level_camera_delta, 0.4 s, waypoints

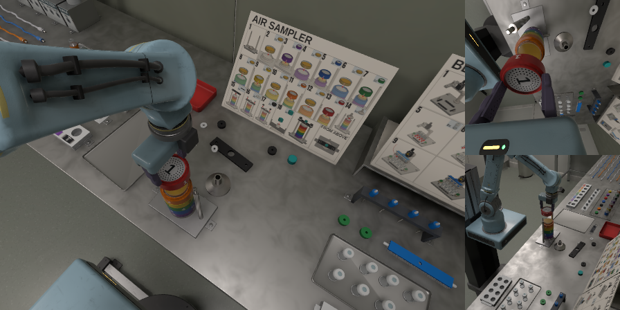R -89 425 257, 1 100 0, 54 0 84, 62. Base. Camera 664, 3 86 52, 100 -4 0

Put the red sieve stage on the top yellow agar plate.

R496537504500500500494 B500500500
